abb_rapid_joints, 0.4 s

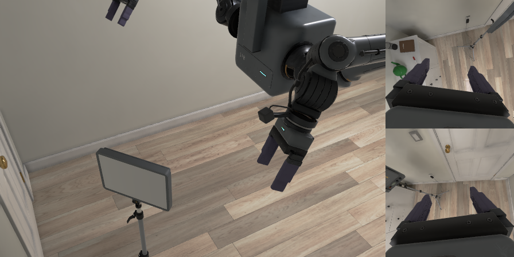R joints 27 129 -23 121 -31 27 -57, 449 -452 1433, 62 23 -75, 21 -97 -13, 94. L joints 31 133 -16 126 -58 26 -76, 364 489 1426, 42 7 -91, -31 -93 -21, 94. Torso joints 624. Base. Camera 782 930 2038, -34 -69 -64, -90 43 1
T_ROB_R: MoveAbsJ [26.9,128.9,-23.2,120.7,-30.7,26.6,-57.0], vmax, fine, tool0;
T_ROB_R: g_MoveTo 94.0;
T_ROB_L: MoveAbsJ [30.6,133.3,-16.4,126.4,-58.3,25.9,-75.9], vmax, fine, tool0;
T_ROB_L: g_MoveTo 94.0;
Set_torso [624.3];
Set_base [0.0,0.0,0.0];

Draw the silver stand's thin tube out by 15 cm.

T_ROB_R: MoveAbsJ [26.9,129.0,-23.2,120.7,-30.8,26.6,-57.0], vmax, fine, tool0;
T_ROB_L: MoveAbsJ [30.7,133.2,-16.5,126.5,-58.3,25.9,-75.8], vmax, fine, tool0;
Set_base [32.5,95.0,0.0];
